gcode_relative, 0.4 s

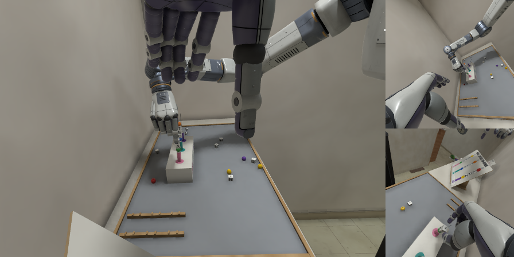R 566 -185 159, -8 -7 -99, -14 99 -6, 13, tips 15 27 124, 15 67 126, 6 43 70, -10 41 63, -21 40 56. L 479 151 363, 11 -23 -97, -40 88 -26, 96, tips 15 12 123, 21 -106 124, 4 -106 125, -13 -107 122, -28 -104 102. Base. Camera 493 349 408, 3 -92 -39, -100 -1 -7

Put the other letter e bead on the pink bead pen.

T1 G91 G1 X23.4 Y-12.5 Z37.2 A0.7 B-1.7 C-8.0 S13.0
T1 M100 (middle) 0.6 0.4 2.1
T1 M100 (ring) 0.1 -0.5 2.5
T1 M100 (little) -0.8 -0.2 1.1
